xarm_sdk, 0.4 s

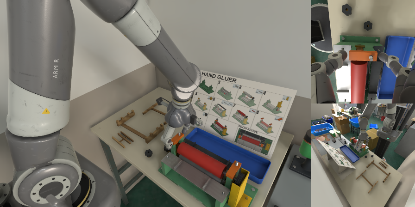R 461 -80 1001, 4 15 -99, 99 -12 2, 76, tips 0 -51 176, 30 118 163, 0 49 178, -30 122 160. Base. Camera 16 -368 1518, 64 54 -55, 59 -80 -10
arm.set_servo_cartesian([461.3, -80.4, 1000.5, 178.7, -8.6, 83.4])
arm.set_gripper_position(423)
arm.move_thumb(0.0, -50.6, 175.7)
arm.move_index(30.3, 117.6, 162.6)
arm.move_middle(0.0, 48.5, 177.9)
arm.move_ring(-30.3, 121.5, 159.9)
base.move(0.0, 0.0, 0.0)

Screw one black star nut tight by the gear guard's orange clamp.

arm.set_servo_cartesian([461.1, -81.3, 1008.4, 178.7, -8.6, 83.4])
arm.set_gripper_position(429)
arm.move_thumb(0.0, -50.9, 175.7)
arm.move_index(30.3, 124.2, 157.4)
arm.move_middle(0.0, 49.0, 177.9)
arm.move_ring(-30.3, 125.5, 156.7)
